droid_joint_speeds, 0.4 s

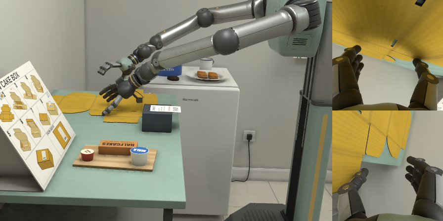R joints 79 22 -115 46 -5 6 101, 872 -147 57, 72 40 -56, 49 27 83, 89, tips 0 -56 145, 23 51 146, 0 51 146, -23 51 146. L joints 74 25 -99 58 -21 -23 33, 845 179 32, 76 -9 -64, -9 97 -24, 120, tips 0 70 144, 23 -67 146, 0 -67 147, -23 -67 147. Torso joints 802. Base. Camera 637 1938 559, -2 -95 -30, -100 1 4

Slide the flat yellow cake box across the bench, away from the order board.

[0.02, 0.18, -0.01, 0.04, 0.01, 0.24, -0.13, 0.28, 0.000, 0.012, -0.001, 0.000, 0.002, 0.000, 0.000, 0.002, 0.000, 0.000, 0.002, 0.000, -0.03, -0.10, 0.05, 0.10, -0.05, -0.20, 0.05, 0.06, 0.000, -0.003, 0.001, 0.000, 0.000, 0.000, 0.000, 0.000, 0.000, 0.000, 0.000, 0.000, 0.000, 0.000, 0.000, 0.000]
